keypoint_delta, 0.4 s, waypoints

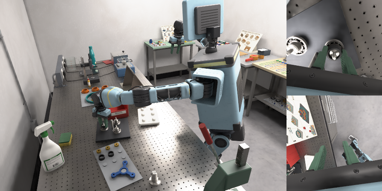R 224 468 1627, -16 98 10, 94 12 32, 41. L -298 778 1114, -1 100 1, -88 -1 48, 33. Base. Camera 833, -2 46 89, 100 5 0

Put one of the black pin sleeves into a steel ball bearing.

R500500500499501502500501501 L500506500487500508513500492 B500500500
